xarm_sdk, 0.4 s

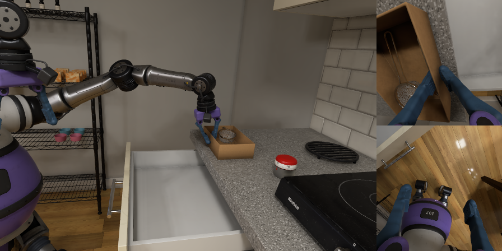R 445 11 1087, 0 0 -100, 0 -100 0, 100. L 627 543 944, 14 14 -98, -69 -69 -20, 2. Camera 1007 -222 1272, -51 80 -31, 84 55 6
right.set_servo_cartesian([444.8, 10.6, 1086.9, -179.9, 0.0, -0.1])
right.set_gripper_position(850)
left.set_servo_cartesian([627.0, 542.7, 943.8, -168.7, -0.3, -45.0])
left.set_gripper_position(15)

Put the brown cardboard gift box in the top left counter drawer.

right.set_servo_cartesian([444.4, 10.4, 1087.3, -179.9, 0.0, -0.1])
left.set_servo_cartesian([624.1, 540.1, 964.7, -168.6, -0.3, -45.0])
left.set_gripper_position(3)
